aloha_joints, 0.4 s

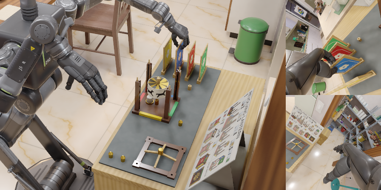R joints 107 60 -50 95 81 -113 30, 415 -359 1366, 0 0 -100, 100 0 0, 96, tips 15 -12 123, 21 106 124, 4 106 125, -13 107 122, -28 104 102. L joints 75 83 -84 93 63 -48 16, 474 544 1003, 0 26 -97, -100 1 0, 7, tips 15 -38 124, 23 -60 125, 6 -59 125, -10 -40 65, -21 -39 59. Torso joints 374. Base. Camera 867 -1164 2119, -25 73 -64, 94 35 3
[1.316, 1.441, -1.466, 1.628, 1.102, -0.843, 0.283, 0.07, 0.015, -0.038, 0.124, 0.023, -0.060, 0.125, 0.006, -0.059, 0.125, -0.010, -0.040, 0.065, -0.021, -0.039, 0.059, 1.864, 1.045, -0.874, 1.665, 1.421, -1.967, 0.528, 1.00, 0.015, -0.012, 0.123, 0.021, 0.106, 0.124, 0.004, 0.106, 0.125, -0.013, 0.107, 0.122, -0.028, 0.104, 0.102, 0.374, 0.000, 0.000, 0.000]

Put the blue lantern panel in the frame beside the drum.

[1.316, 1.442, -1.466, 1.628, 1.103, -0.844, 0.283, 0.00, 0.015, -0.040, 0.124, 0.024, -0.054, 0.125, 0.006, -0.053, 0.125, -0.010, -0.040, 0.067, -0.021, -0.039, 0.059, 1.864, 1.045, -0.874, 1.665, 1.421, -1.967, 0.528, 1.00, 0.015, -0.012, 0.123, 0.021, 0.106, 0.124, 0.004, 0.106, 0.125, -0.013, 0.107, 0.122, -0.028, 0.104, 0.102, 0.374, 0.000, 0.000, 0.000]
